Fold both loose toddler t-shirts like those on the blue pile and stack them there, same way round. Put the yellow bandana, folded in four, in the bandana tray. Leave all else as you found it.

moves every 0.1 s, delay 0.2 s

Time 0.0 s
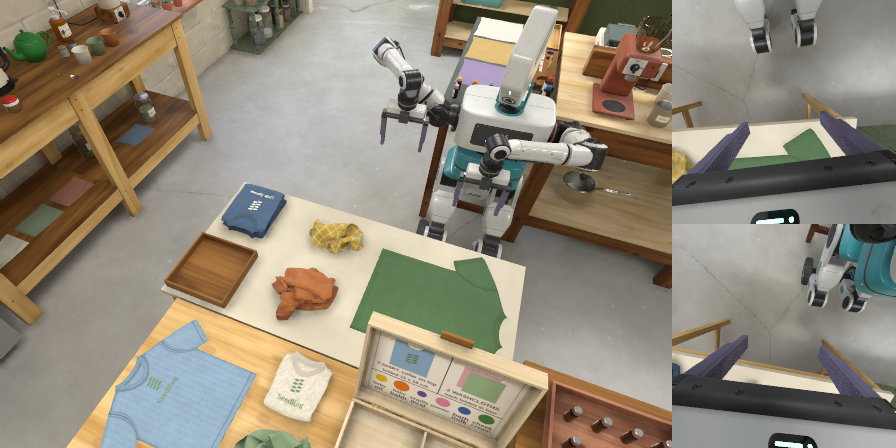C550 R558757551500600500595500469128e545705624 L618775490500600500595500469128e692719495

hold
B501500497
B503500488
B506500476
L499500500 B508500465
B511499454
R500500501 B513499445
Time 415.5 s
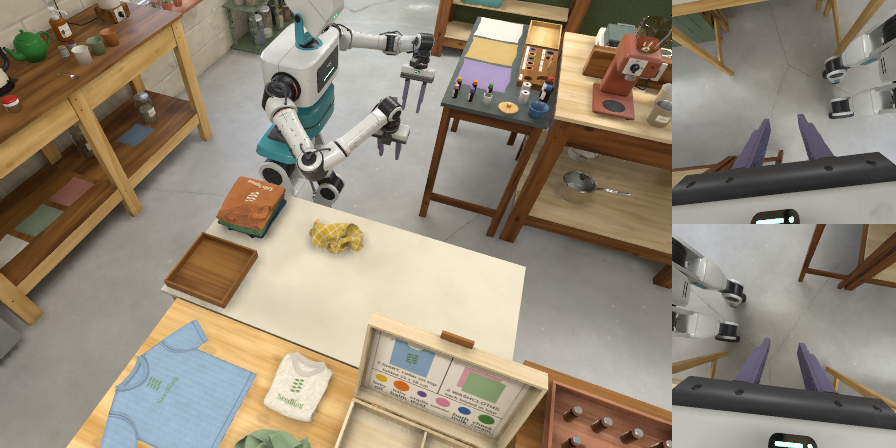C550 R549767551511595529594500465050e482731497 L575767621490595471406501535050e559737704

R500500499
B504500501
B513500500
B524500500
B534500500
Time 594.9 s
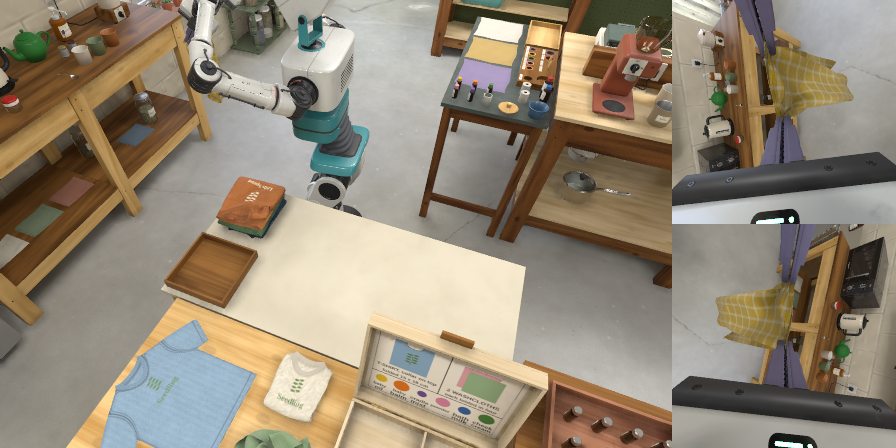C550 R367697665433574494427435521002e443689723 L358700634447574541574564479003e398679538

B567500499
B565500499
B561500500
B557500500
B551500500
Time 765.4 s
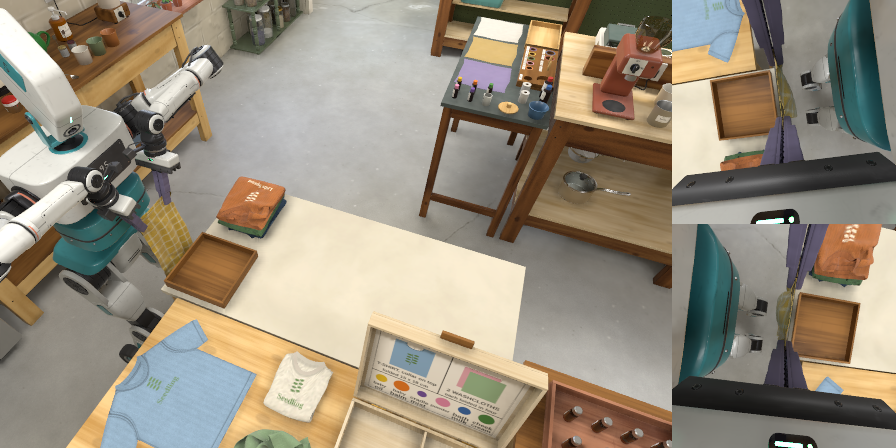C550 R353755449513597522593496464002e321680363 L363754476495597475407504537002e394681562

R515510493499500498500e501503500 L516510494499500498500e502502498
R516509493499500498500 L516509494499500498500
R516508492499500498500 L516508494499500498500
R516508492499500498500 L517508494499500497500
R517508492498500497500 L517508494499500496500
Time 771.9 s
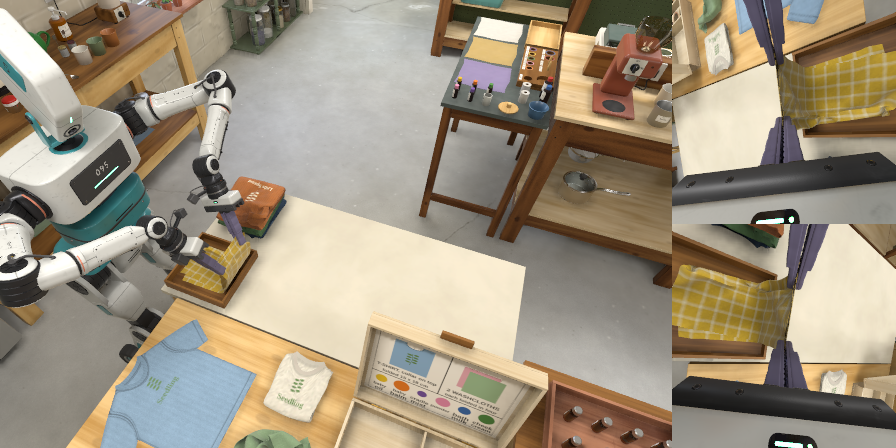C550 R411775426549587508584456467002e333695364 L422775452530587460417544533002e404696551

R484499506 L485498507
R484500506 L484500507
R484502505 L484502507
R484503505 L485502507e498496502
R484504506 L485503507
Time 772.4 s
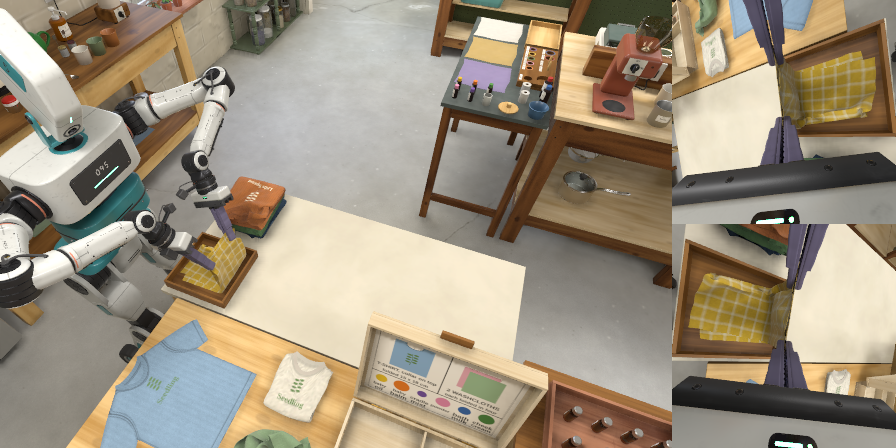C550 R404774429549587508584456467002e331694363 L414774455530587460417544533002e403695554

R484504506e500497501 L485504507
R484505506 L485505507
R484505506 L485505507
R485506505 L485506507
R485507505 L486507507
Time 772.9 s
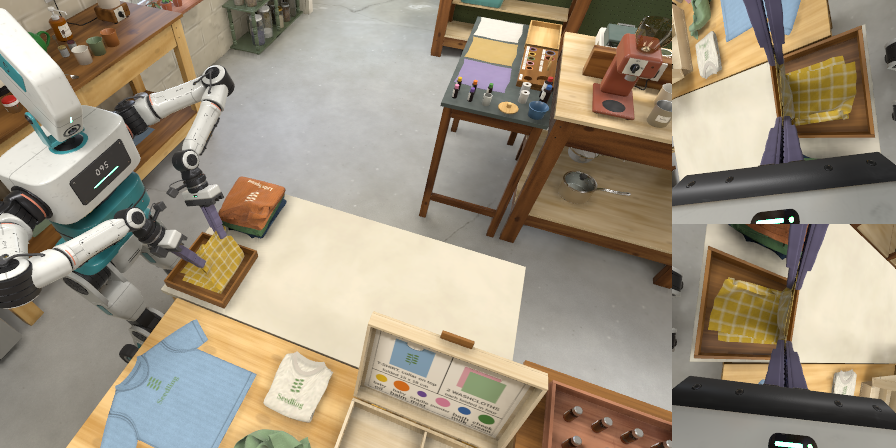C550 R395777432549587508584456467002e331694363 L405776459530587460417544533002e402695555

R486509505 L487509506
R487511505 L488510506
R487512505 L488511506
R487512504 L488512505
R488513504 L489513505
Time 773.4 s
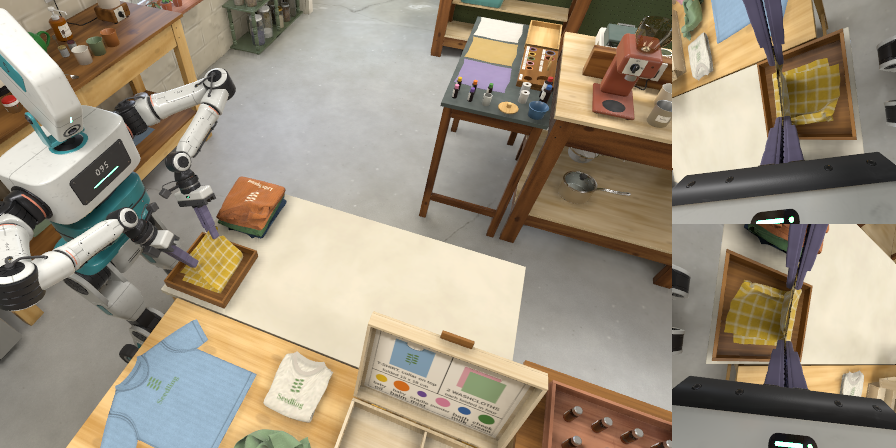C550 R387781435549587508584456467002e332696363 L398781462530587460417544533002e403697555

R490513504e506506503 L490513505
R492511503e505504503 L492512504
R493509502 L494509503
R495506501 L496505502
hold
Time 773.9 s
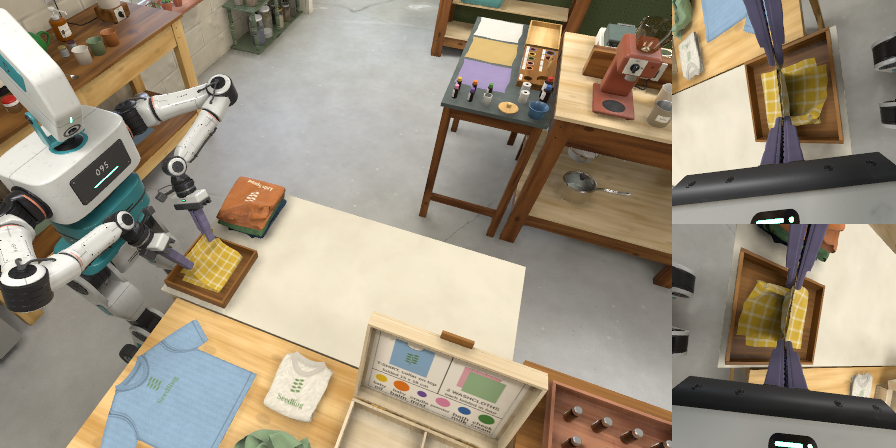C550 R382787437549587508584456467002e335700364 L393787464530587460417544533002e404702553

hold
R499502500 L499503501e500498497
R497505500 L498505501
R496508501 L496508502500500499500
R495510502 L495510503
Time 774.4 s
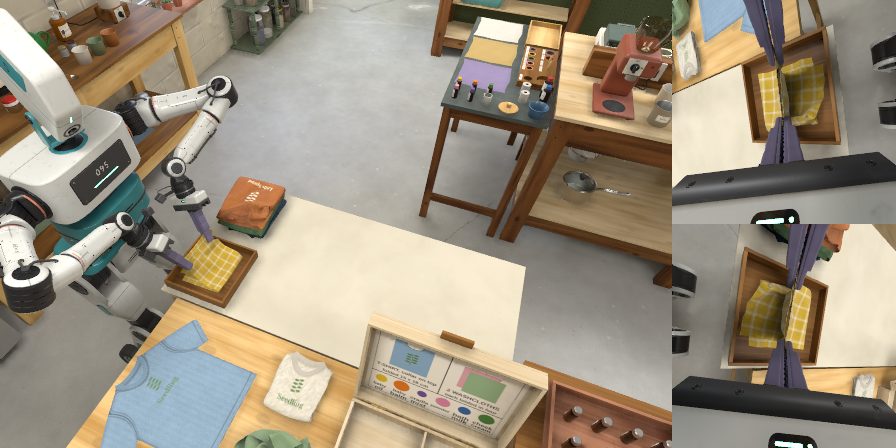C550 R381788438548587508584456467002e335701364 L392788464530587460416544533002e405703553

R494511502 L495511503
R494511502499500499500 L495511503500500499500
R495511501 L495511502
R495511501 L496511502
R496512501500500499500 L496512502500500499500
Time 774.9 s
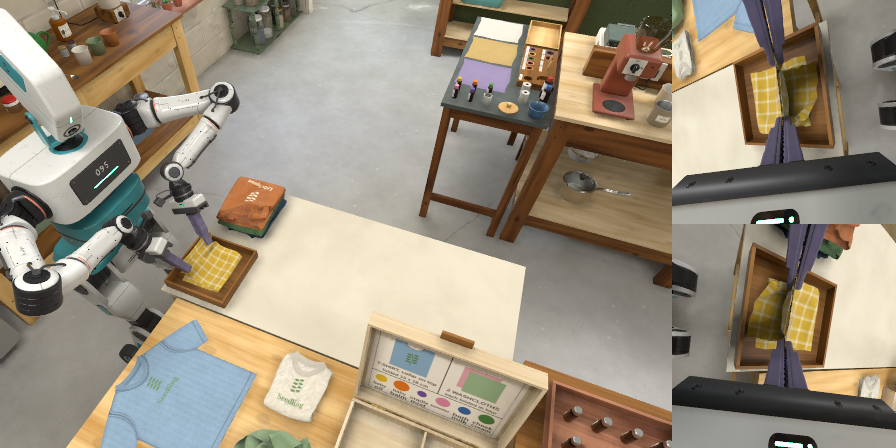C550 R378794439549587507583455467002e337706365 L389794465531586460417545533002e406707551

R496512501 L497512502
R496512501 L497512502
R497512501499500499500e505508503 L497512502500500499500
R498510500 L499509501
R499507500 L500507501
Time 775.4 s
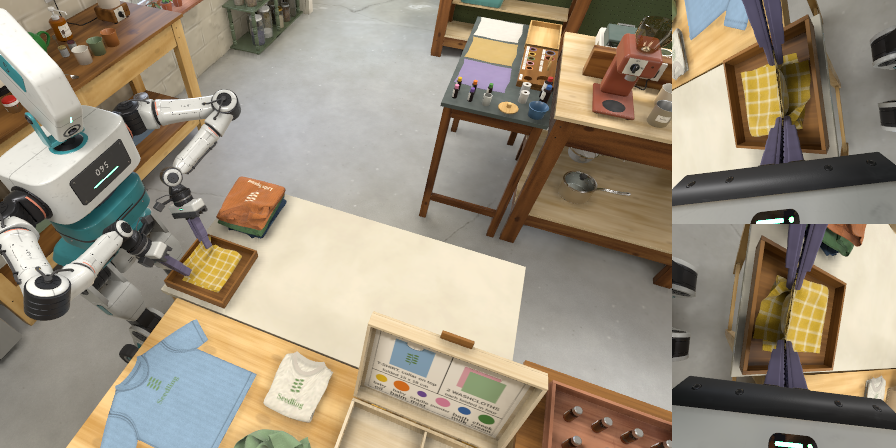C550 R377799439550586507583455467002e339712365 L387799466532586460418546533002e406713549

hold
L500502501
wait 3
R500501499500500500540 L500500500500500500540
R500501499500500500540 L500500500500500500540
R500500499499500500540 L500500500500500500540
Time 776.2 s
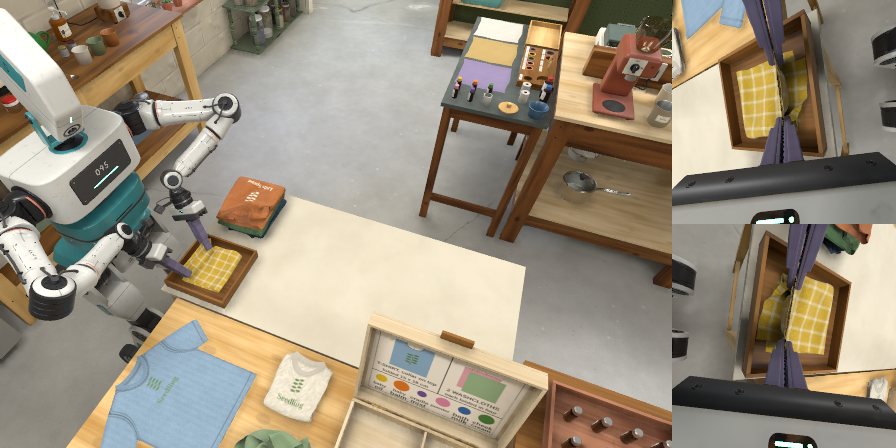C550 R376803440551586507582454467002e340714367 L387802466533586460418547533002e407716549

R500500500499500500540 L500500500500500500540
R500500501500500500540 L500500500500500500540
R500500500501500500540 L500500500500500500540
R500500500500500500540 L500500500500500500540
R500500500500500500540 L500500500500500500540
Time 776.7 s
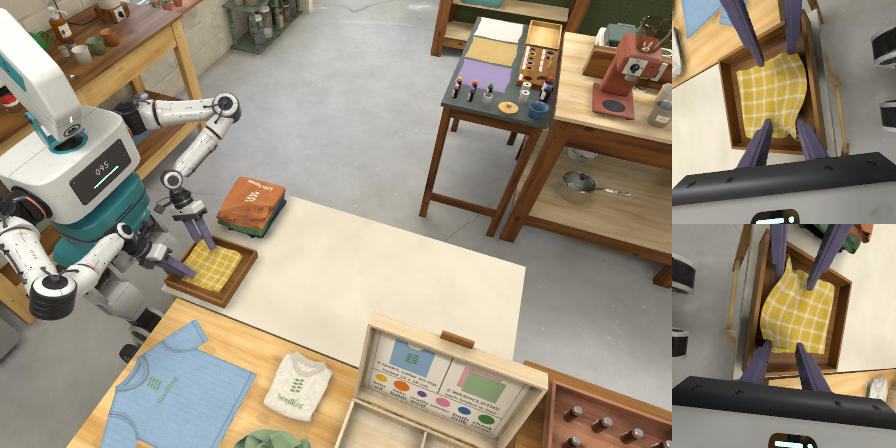C550 R376803439551586506582453468042e340714367 L387802466533586460418547533042e407716549

R499500501500500500540 L500500500500500500540
R499505498500500500536 L500501500500500500540
R498509499500500501500 L500504500500500500534
hold
hold
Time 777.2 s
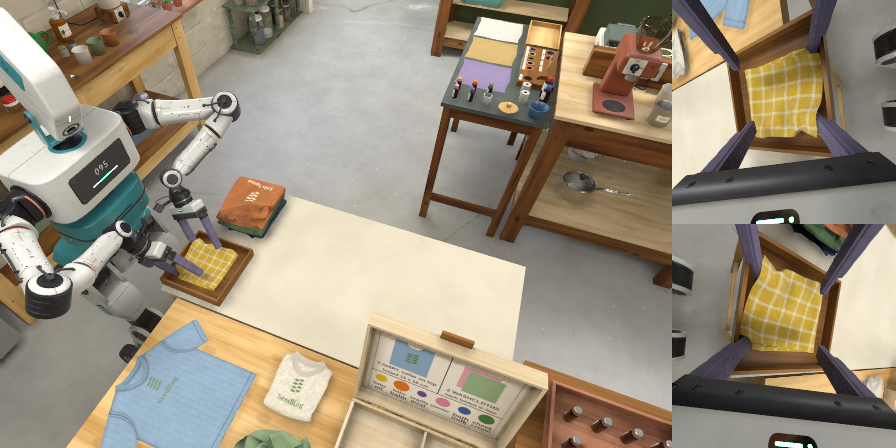C550 R377800439552585507582453467125e339712366 L388800466534585459419548533113e406714549

hold
hold
hold
R494509501e503510503 L491510504501500502500e501504497
R493506501500500501500e502504502 L490507505501500503500e500500499
R495502499500501501500 L495501504501499503500
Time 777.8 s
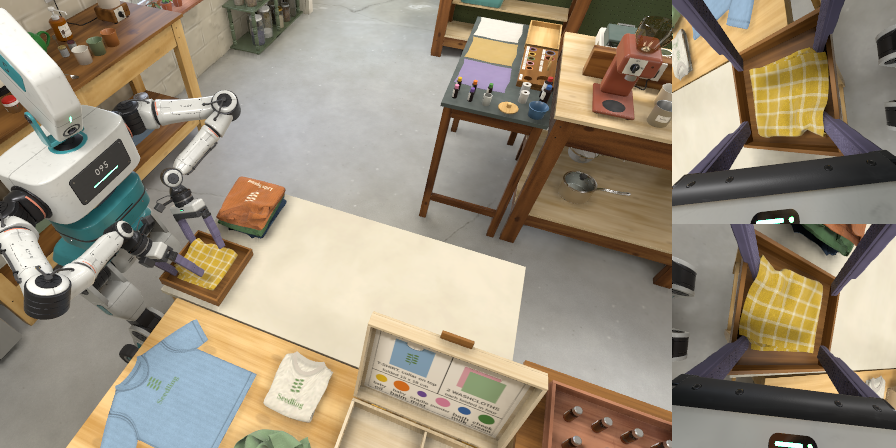C550 R377800439550586507583454467125e339712366 L389799465534585459419548533125e406714549

R497496498500501502500 L498495504501499503500
R495490499500500502500 L497489503501500502500
R496486500501499502500 L497487503501501502500
R497487499501500503500 L498487503501500503500
R498488499501500503500 L499488502501500503500
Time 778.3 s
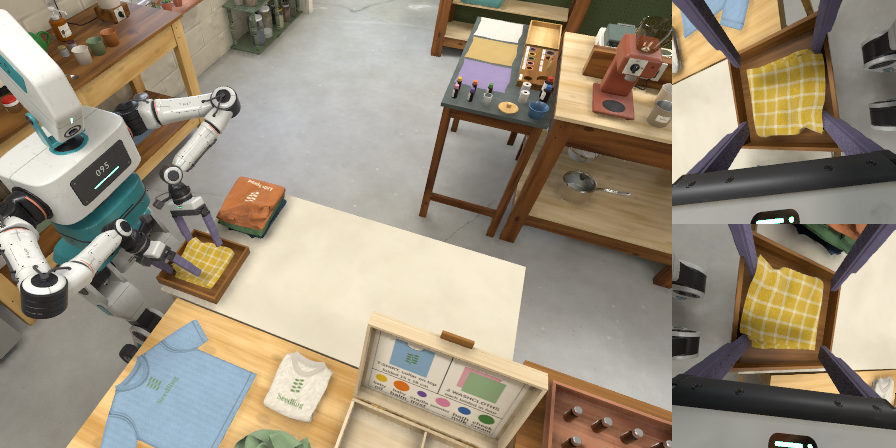C550 R374798440546588508585459466128e338709365 L385798468528588462415542533128e406710551

R497488500502500503500 L499488502501500503500
R497487499502500503500e492486497 L499487502501500504500
R498488499502500503500e492485497 L499487502501500504500
R498488499501500503500 L500488503501500503500
R498488498501500503500 L500488503501500503500e495487506
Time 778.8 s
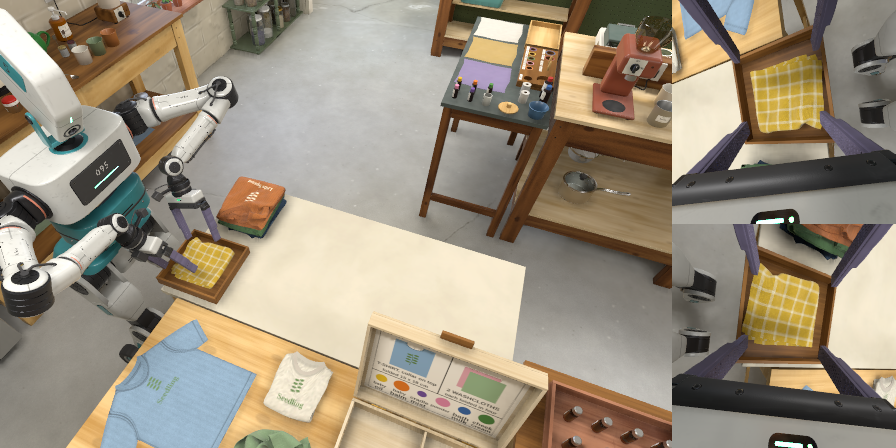C550 R372791439541591511587465465128e334702363 L384790469523590463413536534128e404703555

R499488498502500503500 L500488502501500503500
R499488497502500503500 L501488502502500503500
R500488497501500504500 L502488502502500504500
R501488497501500504500 L503488502501500504500
R501488496501500503500 L503489503501500503500
